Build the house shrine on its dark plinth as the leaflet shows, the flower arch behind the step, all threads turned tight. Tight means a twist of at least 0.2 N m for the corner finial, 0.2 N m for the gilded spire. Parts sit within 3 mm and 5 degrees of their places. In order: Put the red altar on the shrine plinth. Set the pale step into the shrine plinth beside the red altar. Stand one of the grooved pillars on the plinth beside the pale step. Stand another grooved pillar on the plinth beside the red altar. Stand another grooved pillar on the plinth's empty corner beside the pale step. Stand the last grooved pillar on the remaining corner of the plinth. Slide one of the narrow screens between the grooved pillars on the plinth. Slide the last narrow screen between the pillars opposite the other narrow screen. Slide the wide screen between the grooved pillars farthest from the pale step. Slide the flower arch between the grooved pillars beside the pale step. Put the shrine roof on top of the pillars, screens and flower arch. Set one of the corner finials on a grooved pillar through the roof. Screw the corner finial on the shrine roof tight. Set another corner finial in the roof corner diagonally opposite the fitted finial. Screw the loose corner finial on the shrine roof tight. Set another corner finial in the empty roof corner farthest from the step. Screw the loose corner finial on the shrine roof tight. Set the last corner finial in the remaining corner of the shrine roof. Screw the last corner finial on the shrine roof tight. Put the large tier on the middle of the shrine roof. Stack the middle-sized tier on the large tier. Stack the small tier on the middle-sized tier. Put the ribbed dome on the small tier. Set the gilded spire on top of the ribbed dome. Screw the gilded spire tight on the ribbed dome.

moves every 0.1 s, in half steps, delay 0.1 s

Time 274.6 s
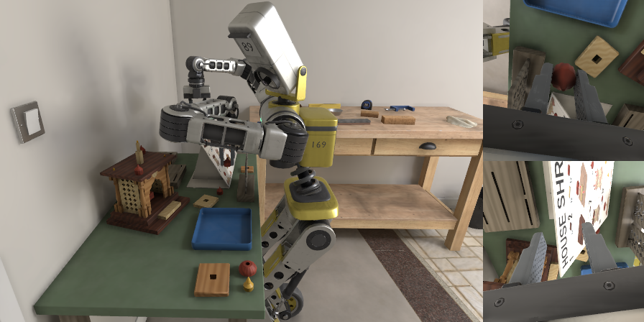C523 R454581570500600500599500511043e509536616 L488608502500600500400500501026e460551436

hold
B496500496
B485500485
B469501471
R506498502 B455502458
R506498502 B446502449
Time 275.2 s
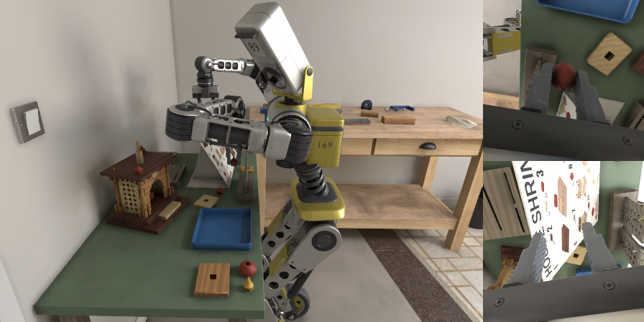C523 R471581577500600500600500503043e530536618 L500608506500600500400500509026e467551442

B443503445
R502500501 B446503447
L500500500 B454502455
B466501467
B481500482
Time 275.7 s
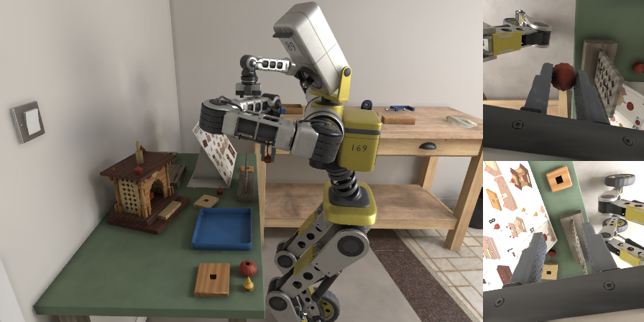C523 R514581586500600500599500486043e578537616 L529608512500600500404500527026e485551455

R494500498 B498500490
L496502499 B512500482
B524500465
R499502504 L499500502 B532499449
R501502504 L499500502500502500500 B536498440
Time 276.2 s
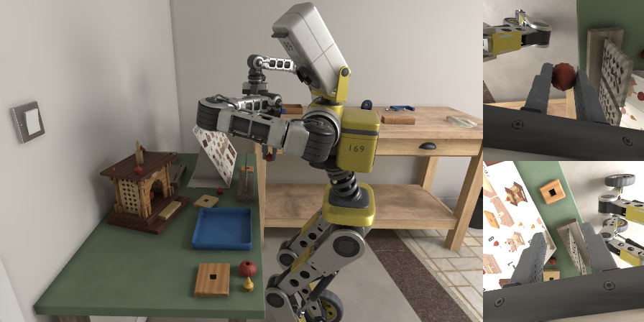C523 R517581595500600500597500476043e584536618 L525608519500600500407500536026e475551467

L499500502 B535498440
B531498448
B523499462
B511499480
R500498496
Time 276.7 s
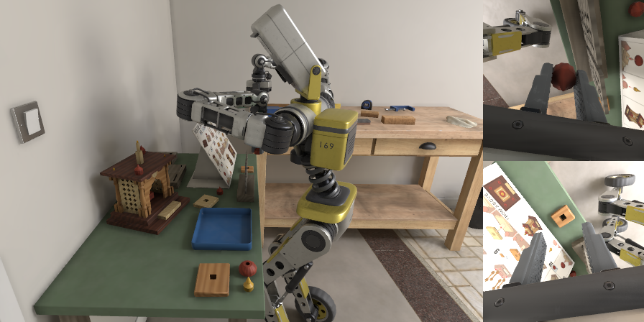C523 R521581610500600500592500460043e592537622 L516609534500600500415500552026e459551491

R500498496 L502498496
hold
L498500500500498500500
hold
L500500500
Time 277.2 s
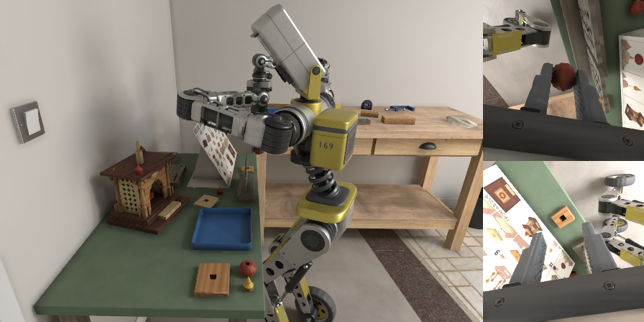C523 R521581610500600500592500460043e592536622 L517608533500600500414500551026e460551490

hold
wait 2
L484494494500496500500
L463488486500492500500
L432478473500488500500
L408468460500482500500
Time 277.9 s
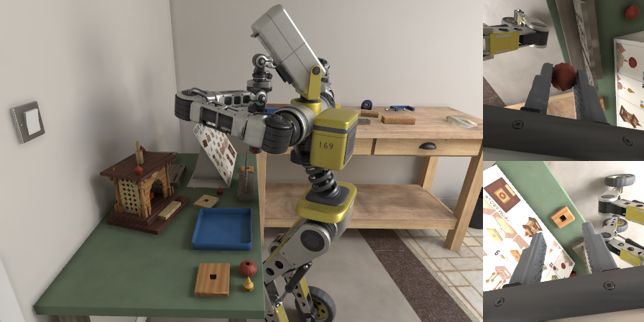C523 R521581610500600500592500460043e592536622 L513607532500600500413500549026e458551486

L392462455500480500500
L386460452498478502500
L384460452498478502500
L384460454500478500500
L384460454500476500500
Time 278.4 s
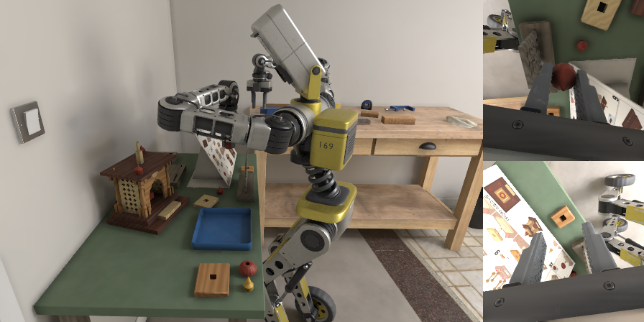C523 R521581610500600500592500460043e592536622 L485597521500600500405500532026e452550457

L382462452498476502500
L382460452498478502500
L384460454500478502500e513492455
L384460454500478502500e514482465
L382460454498476502500e512476477
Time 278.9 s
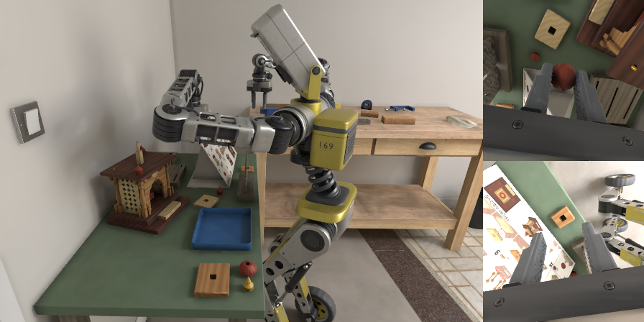C523 R521581610500600500592500460043e592536622 L451585507500600501400500509026e455550436

L382460454498476502500e511472489
L384462454500478502500e508470501
L382470454500478502500e503478512
L380484454498476502500
L380504454498476502500
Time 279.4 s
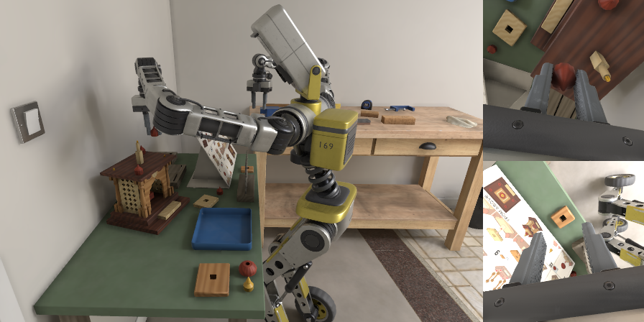C523 R521581610500600500592500460043e592537622 L420576494501600501401501488026e457544437

L384522454498476502500
L398548459500480502500
L417570467500484502500
L448568481498490504500
L477550494
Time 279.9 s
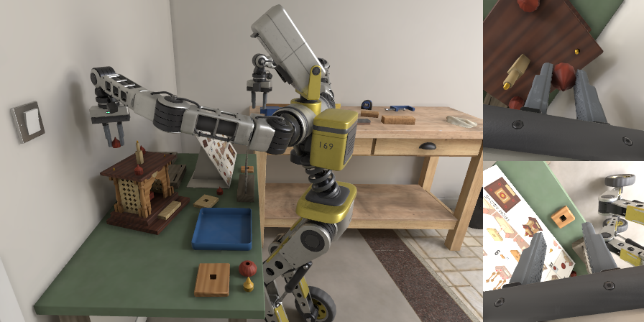C523 R521581610500600500592500460043e592537622 L394587483501600501405501469026e453549446

L494524501
L500508502500500500500
hold
L500500502
hold
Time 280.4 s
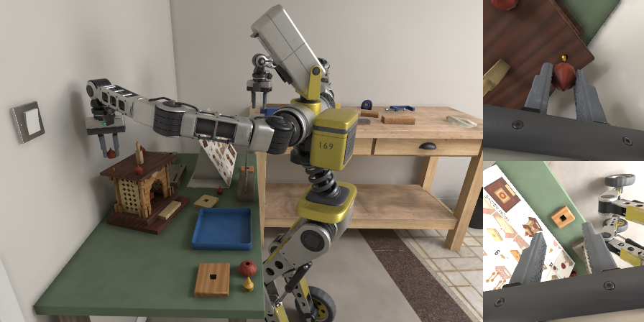C523 R521581610500600500592500460043e592537622 L392592483500600500405500469026e453551446

L500502500
L500512500
L500524500
L500538500502500500500
L498546498
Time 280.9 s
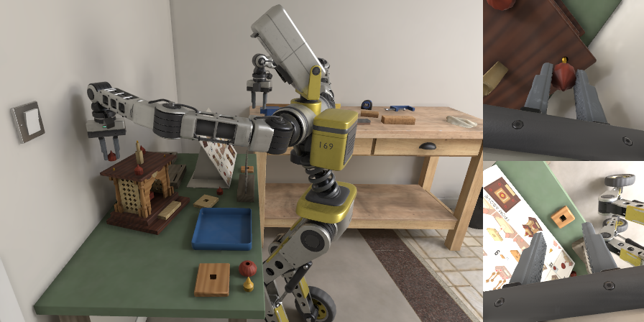C523 R521581610500600500592500460043e592537622 L392595483500600500405500469026e453552446

L498540498
L500528500
L500514500
hold
hold
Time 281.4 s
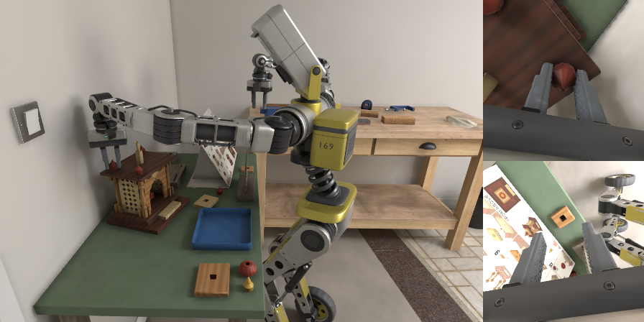C523 R521581610500600500592500460043e592536622 L392602482500600501405500469026e453555444

L500506500500550500504
L500506500500600500500
L500506500500620500500
L500506500500620498500
L498506500500622498500
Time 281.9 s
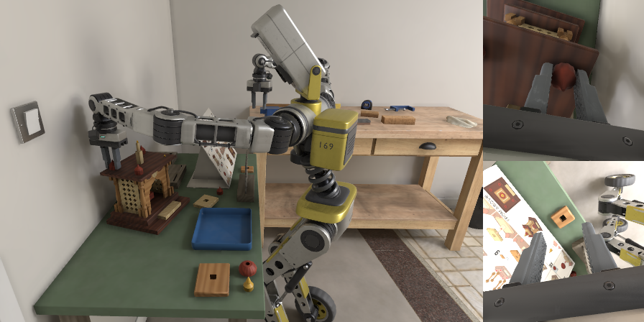C523 R521581610500600500592500460043e592537622 L392602482500600501411500546026e453556444

L498506500500622498500
L500506500500622500500e498496502
L500506500500614500500
L500506500500572498500
L500506500500528498500
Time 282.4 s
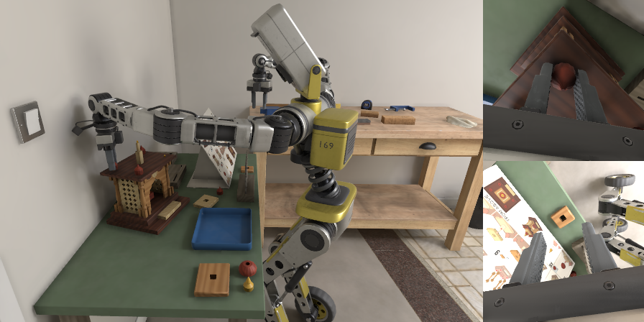C523 R521581610500600500592500460043e592536622 L392602482501600500487500599026e452556445

hold
hold
L500506500500450500510
L500506500498402500508
L500502500500382500500
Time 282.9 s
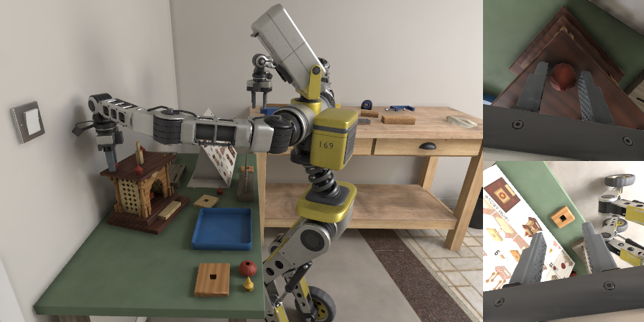C523 R521581610500600500592500460043e592536622 L392603482501600500456500590034e452556444

L500498500500380502500
L500498500500378502500
L500498500500378500500
L500500500500380500500
L500500500498396500487
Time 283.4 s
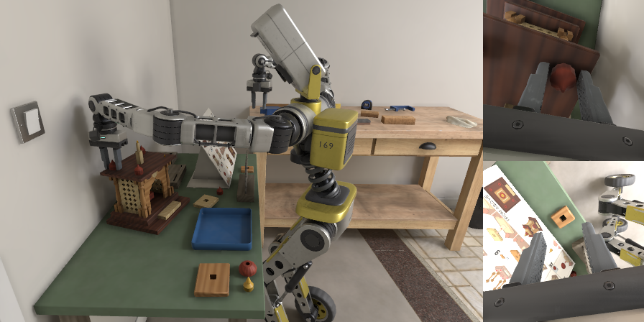C523 R521581610500600500592500460043e592536622 L392603482500600501401500511034e452556444

L500500502498478500500
L500500502500568500500e502494500
L500500500502612500500
L500500500500620500493
L500500500500622500500
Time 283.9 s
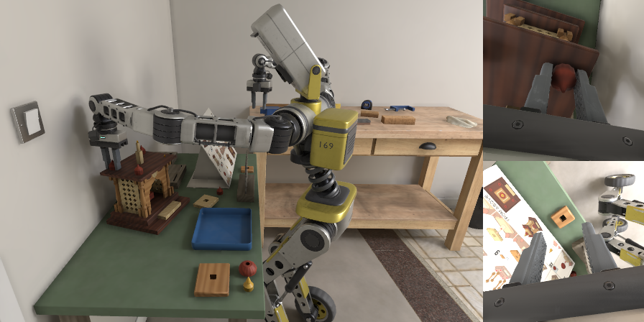C523 R521581610500600500592500460043e592536622 L392603482500600500411500546026e452556444

L500500500500622500504
L500500500500620498500
L500500500500612498500
L500500500500572500500
hold
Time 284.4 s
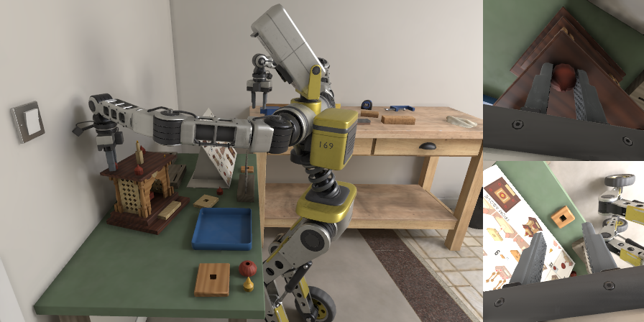C523 R521581610500600500592500460043e592536622 L392603483500600500488500599026e452556444

L500500500500504500500
hold
L500500500500492500510
L500500500500450500508
L500500500500406500500
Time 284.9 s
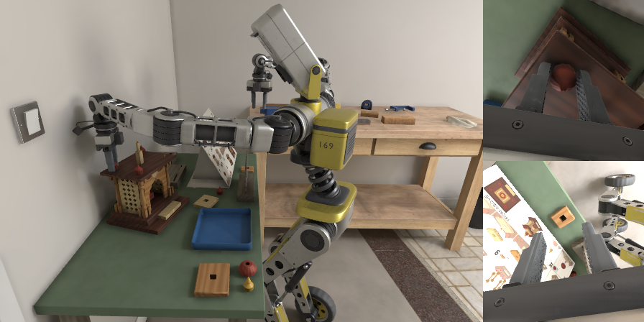C523 R521581610500600500592500460043e592536622 L392603483500600500475500597035e452556444

L500500500500384500500
L500500500500380500500
L500500500500380500500e502494498
L500500500498380500500
L500500500498380502500
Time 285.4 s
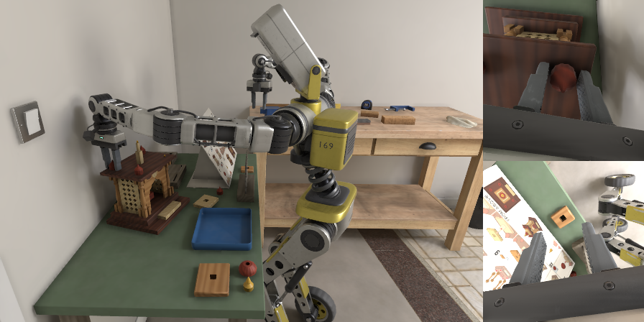C523 R521581610500600500592500460043e592536622 L392603482500600500406500533034e452556444

L500500500500396502487
L500500498500478500500
L500500500500568500500
L500500500500612500500
L500500500500620498500
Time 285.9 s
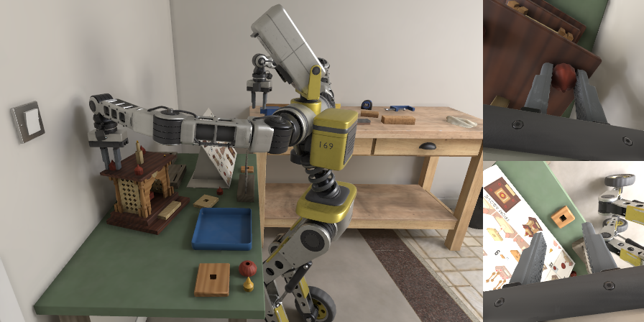C523 R521581610500600500592500460043e592536622 L392603483499600500403499526026e452556444

L500500500500620498493
L500500500500620500500
L500500500500620498504
L500500500500612498500
L500500500500572500500
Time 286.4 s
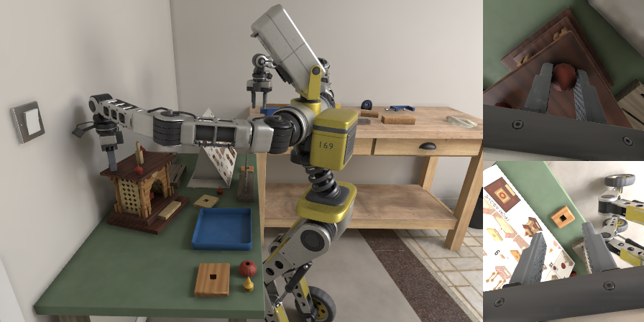C523 R521581610500600500592500460043e592536622 L392603483500600500478500598026e452557444

L500500500500528500500
hold
hold
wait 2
L500500500500450500510e502494498
L500500500500400500508
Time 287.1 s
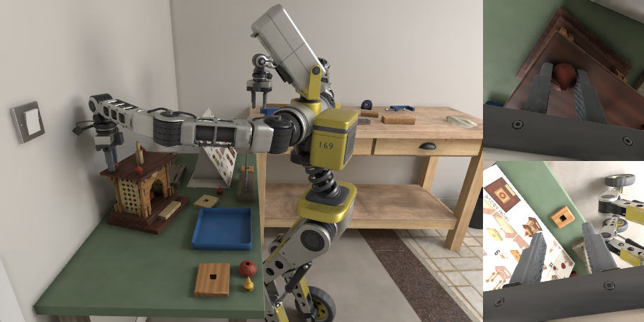C523 R521581610500600500592500460043e592536622 L392603483500600500486500599027e452556444

L500500500500380500500
L500500500500380500500
L500500500500380500500
L500500500500380500500
L500500500498380500500
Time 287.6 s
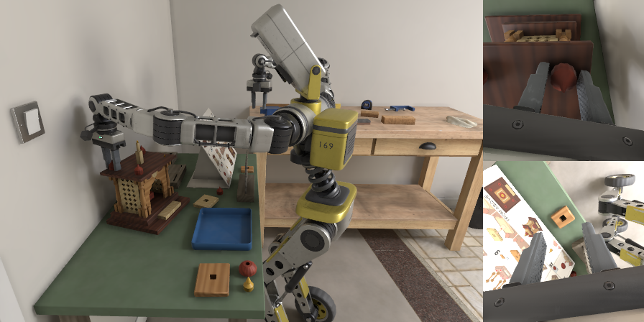C523 R521581610500600500592500460043e592536622 L392603483500600500410500543034e452556444

L500500500498396500487e502492502
L500500500500478500500
L500500500502568500500
L500500500500612500500
L500500500500620500493
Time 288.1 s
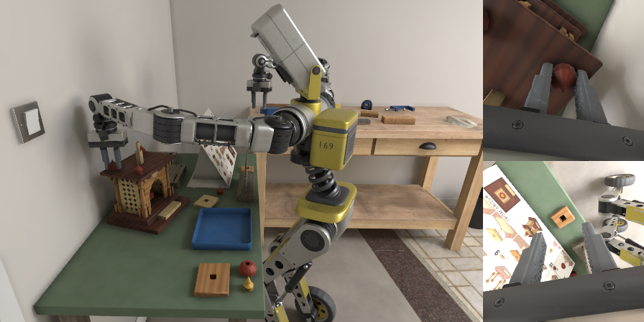C523 R521581610500600500592500460043e592536622 L392603483500600500400500504026e452555444

L500500500500620500500
L500500500500620500500
L500500500500622500500
L500500500500614498500
L500500500500570498500
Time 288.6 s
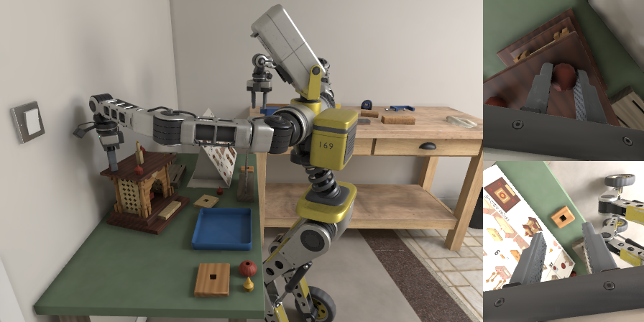C523 R521581610500600500592500460043e592536622 L392603483500600500469500595026e452556444

L500500500500526500500
hold
hold
L500500500500450500510
L500500500500400500508
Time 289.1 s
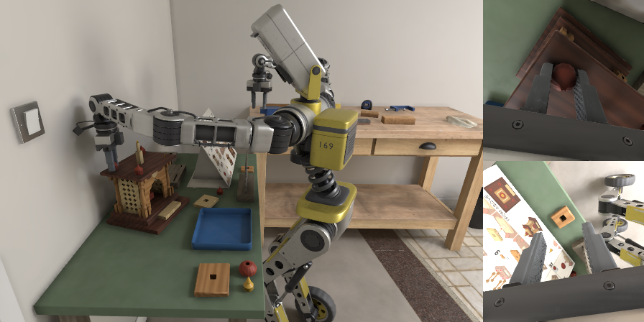C523 R521581610500600500592500460043e592536622 L392603483500600500486500599027e452556444

L500500500500380500500
L500500500500380500500e502492498
L500500500500380502500
L500500500500380502500
L500500500500380500500
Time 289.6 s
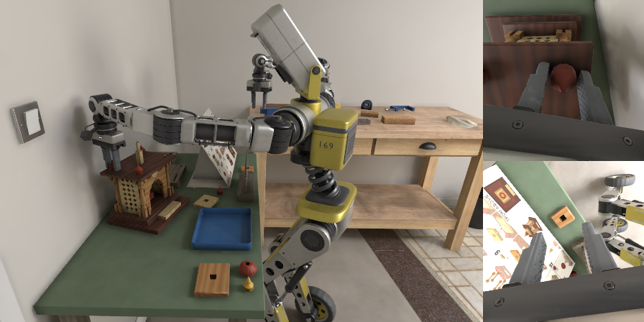C523 R521581610500600500592500460043e592536622 L392603483500600500410500543034e453555444

L500500500500396500487
L500500500500478500500
L500500500500568500500
L500500500500612500500
L500500500500620500493
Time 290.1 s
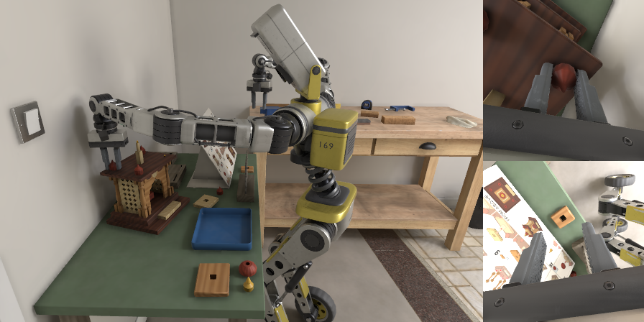C523 R521581610500600500592500460043e592536622 L392603483500600500401500515026e453556444

L500500500500620498500
L500500500500620498500
L500500500500622500500
L500500500500614500500
L500500500500570500500
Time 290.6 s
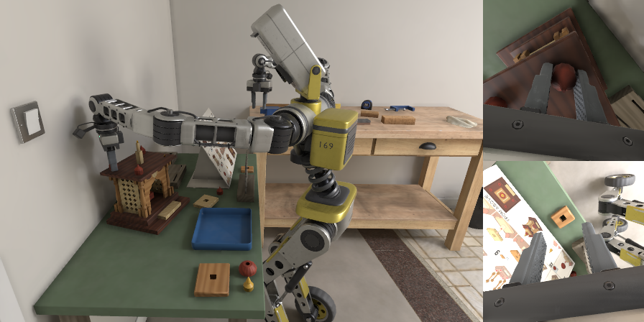C523 R521581610500600500592500460043e592536622 L392603483500600500459500591026e452557444

L500500500500526500500
hold
hold
L500500500500450500510e500490502
L500500500500400500508
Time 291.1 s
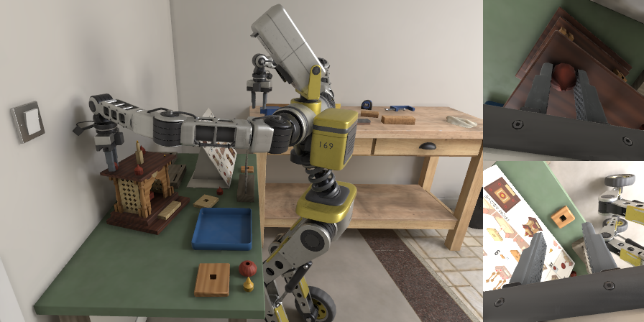C523 R521581610500600500592500460043e592536622 L392603483500600500486500599026e452556444

L500500500498380500500
L500500500500380500500
L500500500500380500500
L500500498500380500500
L500500500500380500500
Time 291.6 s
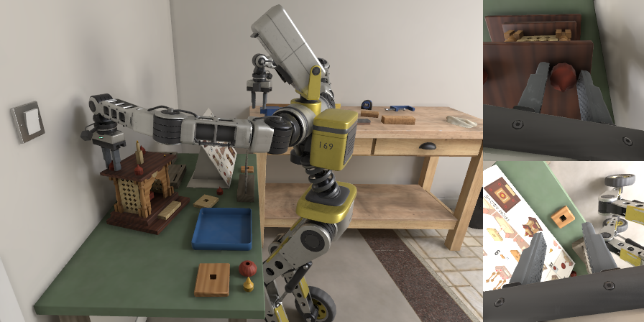C523 R521581610500600500592500460043e592537622 L392603483500600500406500533034e453556444

L500500500500396502487
L500500500500478500500
L500500500500568500500
L500500500500612500500
L500500500500620500493
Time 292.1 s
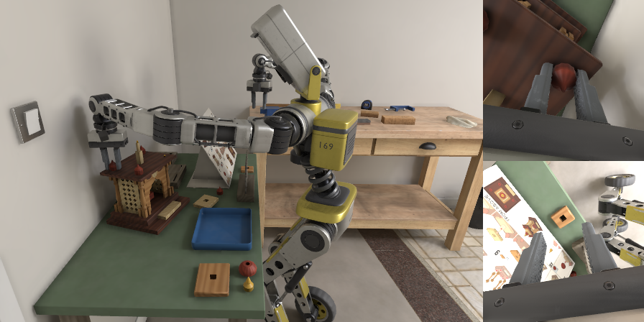C523 R521581610500600500592500460043e592537622 L392603483500600500401500515026e453556444

L500500500500620500500
L500500500500620500504
L500500500500622500500
L500500500500614500500
L500500500500572500500
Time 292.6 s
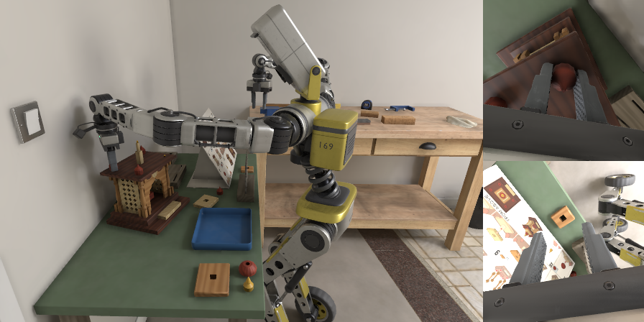C523 R521581610500600500592500460043e592537622 L392603483500600500469500595026e452557444

hold
hold
hold
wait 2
L500500500500452500510e500494500
L500500500500402500508
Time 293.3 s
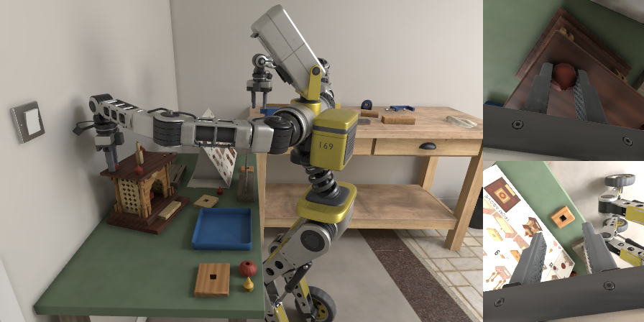C523 R521581610500600500592500460043e592536622 L392603483500600500486500599026e452556444

L500500500500380500500
L500500500500380500500
L500500500500380500500
L500500500500380500500
L500500500498378500500
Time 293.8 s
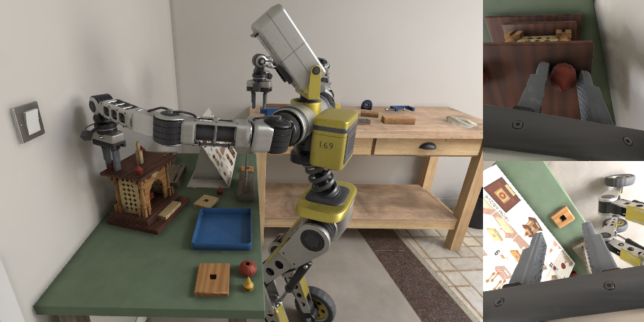C523 R521581610500600500592500460043e592536622 L392603483500600500406500533034e452556444

L500500500498394500487e502492502
L500500500500478500500
L498500500502568500500
L500500500502612500500
L500500500500620500492
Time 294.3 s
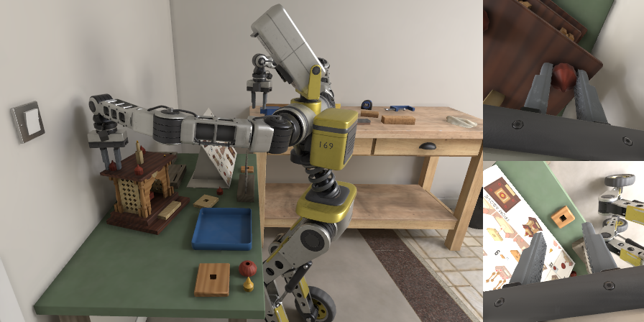C523 R521581610500600500592500460043e592536622 L392603483500600500401500514026e452556444

L500500500500622500500
L500500500500622500500
L500500500500620500500
L500500500500612500500
L500500500500572500500
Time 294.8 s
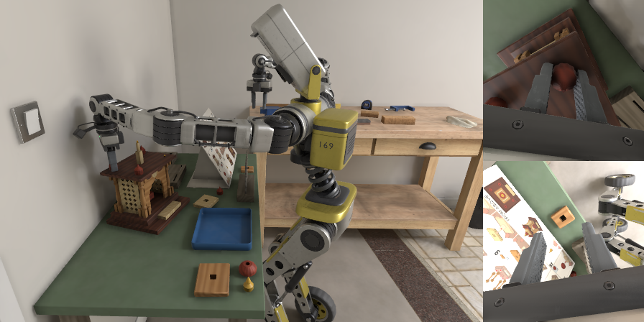C523 R521581610500600500592500460043e592536622 L392603483500600500469500595026e452557444

hold
L500500500500504498500
hold
L500500500500500500500
hold
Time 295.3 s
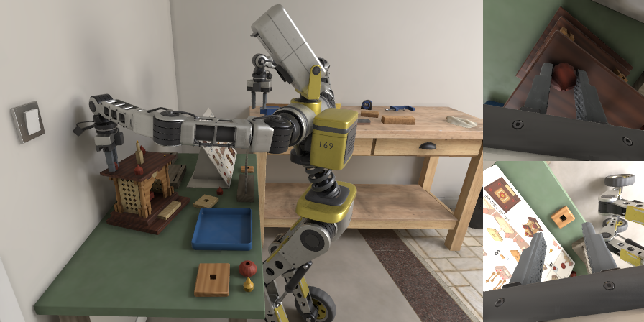C523 R521581610500600500592500460043e592536622 L392603482500600500490500599026e452557444

hold
L498500500500450500510
L498500500500400500508
L500500500500382500500e504492496
L500500500500380502500
L500498500500380502500
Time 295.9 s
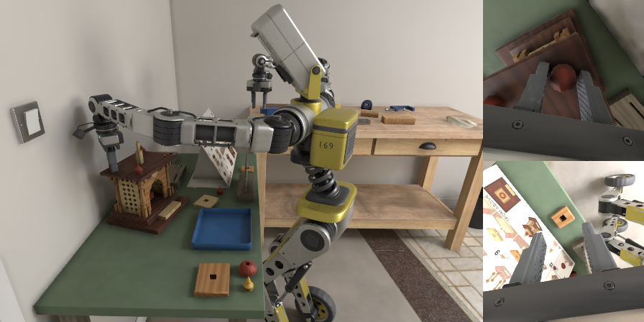C523 R521581610500600500592500460043e592536622 L392603482500600500429500571034e453556444

L500500500500380500500
L500500500500380500500
L500500500500396500487
L500500500500478500500
L500500500500568500500
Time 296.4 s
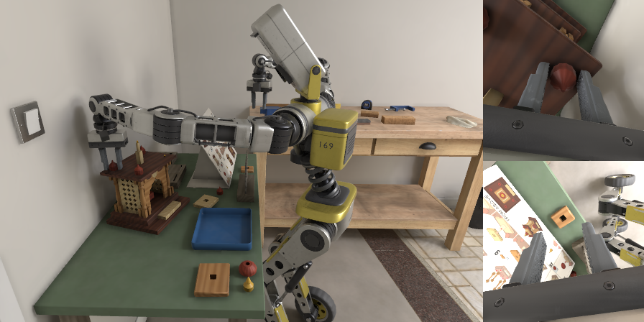C523 R521581610500600500592500460043e592536622 L392603483500600500402500480026e452556444

L500500500500612500500
L500500500500620500492
L500500500500620500500
L500500500500620498500
L500500500500620498500
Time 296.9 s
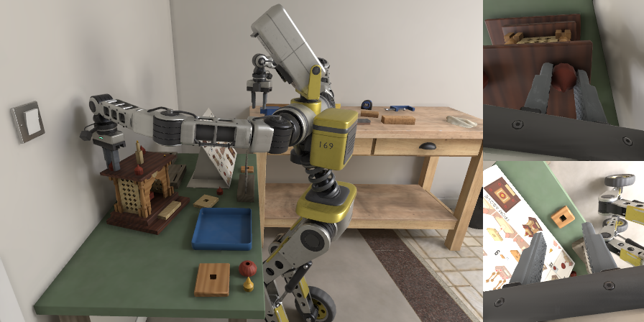C523 R521581610500600500592500460043e592536622 L392603483500600500431500573026e452556444

L500500500500614500500
L500500500500572500500
L500500500500526500500
hold
hold
